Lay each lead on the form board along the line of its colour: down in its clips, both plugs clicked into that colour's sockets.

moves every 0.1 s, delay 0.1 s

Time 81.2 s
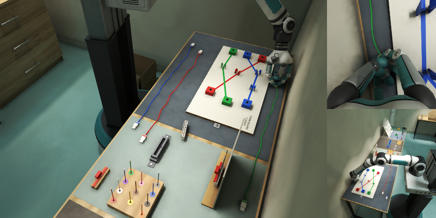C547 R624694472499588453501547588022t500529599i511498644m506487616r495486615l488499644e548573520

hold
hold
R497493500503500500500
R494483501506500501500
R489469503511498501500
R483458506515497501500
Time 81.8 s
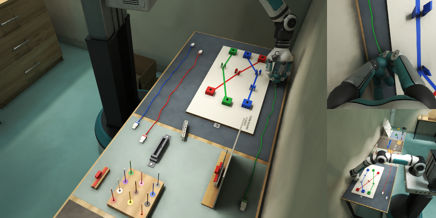C547 R622688473499592461499539592022t500528599i505498641m506487616r495486615l494499641e546564518

R478456508516497500500
R483473506511498500500
hold
hold
hold
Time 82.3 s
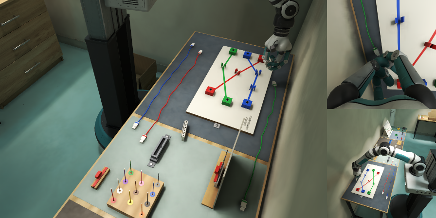C547 R616676476499597476496524597022t500529599i505498641m506487616r495486615l494499641e541550515

hold
Ri495501499l506500499
Ri512496506l489496506
hold
hold
hold
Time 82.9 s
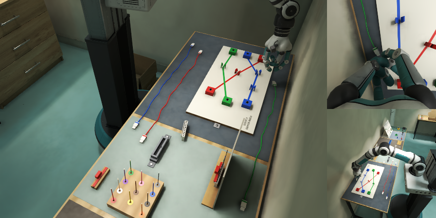C547 R616676476499597476496524597022t500528599i515495646m506487616r495486615l485495646e541550515

hold
hold
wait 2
R506510498496501500500
R512521496492502500500
R515526496491503501500
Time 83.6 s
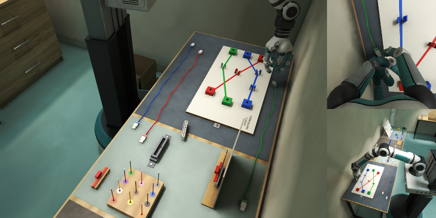C547 R619681475499595470498530595022t500528599i517494647m506487616r495486615l483495646e544556516

R514522496491503501500
R508513498
R502504499498501499500
R499499499
hold
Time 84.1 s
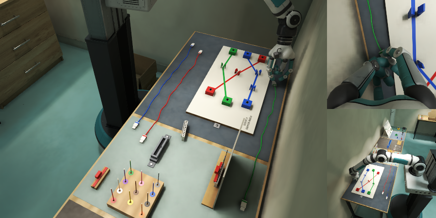C547 R623687474497593462501538593022t500529599i517494647m506487616r495486615l483495646e547566518

R499500499
R499507500
R500515500500499500500
R500515500
R500511500
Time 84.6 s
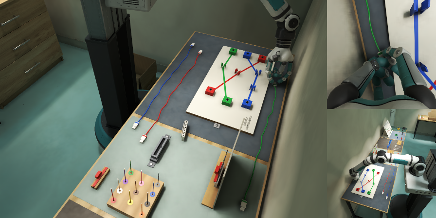C547 R623693474497593462500538593022t500528599i517494647m506487616r495486615l483495646e547571518

R501507500
R502505500
hold
hold
R499499499
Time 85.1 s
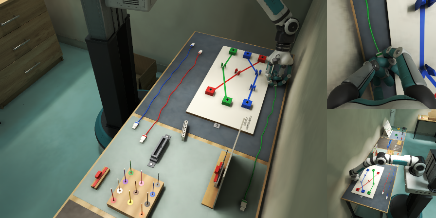C547 R624695474497593462500538593022t500529599i517494647m506487616r495486615l483495646e548574518

hold
Ri490503499l510503499
Ri482506491l518506491
Ri481506489l519506489
Ri479506486l521505486
Ri480503488l520502488
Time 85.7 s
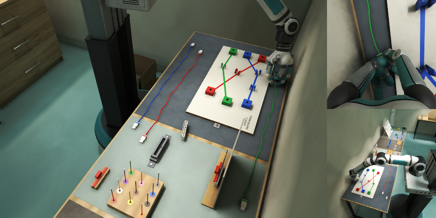C547 R625695474497593462500538593022t500528599i514498646m506487616r495486615l487499646e548575518

Rl520500489
hold
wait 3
R498493500502500500500
R497486500505500500500
R493476501508500499500
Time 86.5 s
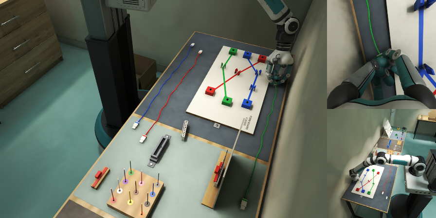C547 R624692474497594465500535594022t500528599i514498646m506487616r495486615l487499646e547572517

R488469503510499499500
R485463504511499499500
R482463506512499498500
R477466508513500498500
R471471510513500499500
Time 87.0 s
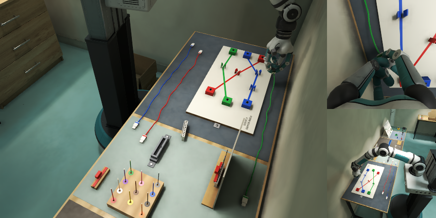C547 R616675478501599485499515599022t500529599i514498646m506487616r495486615l487499646e540548513

R464480513514500500500
R460490515514500500500
R460503515513501500500
R465514514511501501500
R476525509
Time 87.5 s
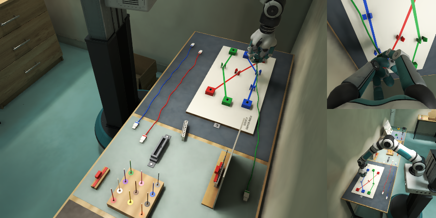C547 R596672486501600509500491600022t500529599i514498646m506487616r495486615l487499646e532535509

R487532504
R495535502501500500500
R498532501
R499523500
R499513499
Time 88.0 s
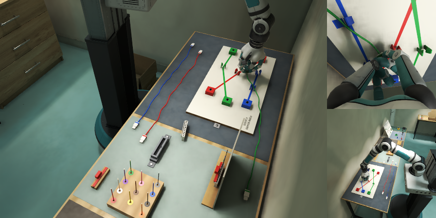C547 R593689488500599511500489599022t500529599i514498646m506487616r495486615l487499646e536546506

R499505500
hold
R499499500
hold
Ri498499497l502498497
Ri510497500l490497500
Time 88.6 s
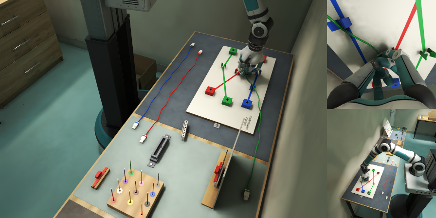C547 R593691488501599511500489599022t500529599i514498646m506487616r495486615l487499646e537547506

Ri510497500l490497500
Ri510497499l490497499
Ri505497500l493497500
Ri500498501l499497501
Ri498499501
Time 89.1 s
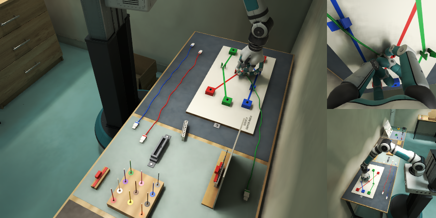C547 R593691487501599511500489599022t500528599i524494645m506487616r495486615l476495645e537547506

Rl503499501
Ri498500500
hold
hold
R499487500500501500500
R500477501500503500500
